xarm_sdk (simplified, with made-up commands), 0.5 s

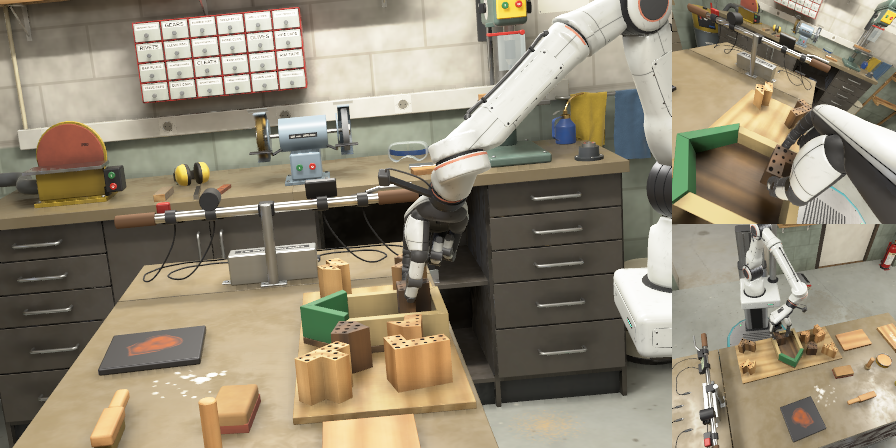R 571 127 95, 26 4 -96, 15 -99 -1, 36, tips 21 28 177, 21 106 178, 9 64 90, -14 59 80, -31 59 72. Base. Camera 432 1725 584, 16 -96 -22, -99 -14 -9
arm.set_servo_cartesian([570.7, 127.4, 94.8, -179.6, -15.2, 8.2])
arm.set_gripper_position(224)
arm.move_thumb(21.2, 27.9, 176.7)
arm.move_index(21.4, 106.4, 177.9)
arm.move_middle(9.0, 63.9, 90.0)
arm.move_ring(-14.2, 59.4, 79.6)
arm.move_little(-31.3, 59.4, 72.0)
base.move(0.0, 0.0, 0.0)

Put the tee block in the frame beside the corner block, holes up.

arm.set_servo_cartesian([571.8, 130.2, 111.0, -179.2, -14.9, 10.1])
arm.set_gripper_position(261)
arm.move_thumb(21.2, 22.9, 176.7)
arm.move_index(21.3, 109.3, 177.9)
arm.move_middle(9.0, 62.9, 101.9)
arm.move_ring(-14.1, 56.9, 90.9)
arm.move_little(-30.5, 56.0, 79.5)
base.move(0.0, -0.1, 0.0)
